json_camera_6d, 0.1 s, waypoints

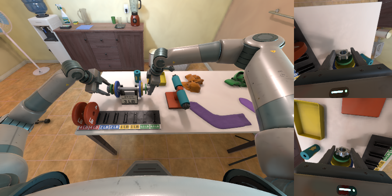R 17 -62 681, -19 48 86, 2 88 -48, 64. L -269 -59 679, 22 24 95, -1 -97 25, 64. Base. Camera 578, 0 -64 -77
{"right": {"position": [0.017, -0.062, 0.681], "rotation": [0.982, 0.074, 0.175, 0.020, 0.875, -0.484], "gripper": 0.064}, "left": {"position": [-0.269, -0.059, 0.679], "rotation": [-0.976, 0.067, 0.207, -0.013, -0.968, 0.251], "gripper": 0.064}, "base": [0.000, 0.000, 0.000]}

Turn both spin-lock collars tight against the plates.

{"right": {"position": [0.017, -0.043, 0.704], "rotation": [0.997, 0.018, 0.072, 0.017, 0.892, -0.451], "gripper": 0.064}, "left": {"position": [-0.269, -0.062, 0.707], "rotation": [-0.997, 0.030, 0.066, -0.012, -0.965, 0.262], "gripper": 0.064}, "base": [0.000, 0.000, 0.000]}
